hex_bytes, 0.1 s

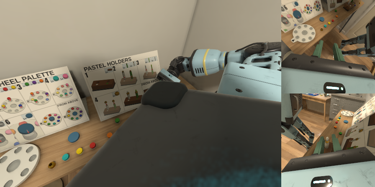R 82 393 388, -63 33 -70, -78 -30 56, 25. L -448 299 -124, 39 63 67, 87 -2 -49, 34. Base. Head -54 46. Camera 547, 0 72 70, 100 0 0

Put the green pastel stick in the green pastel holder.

7E58017A583B7A972FC5C800800800800800800B1B800800800800800
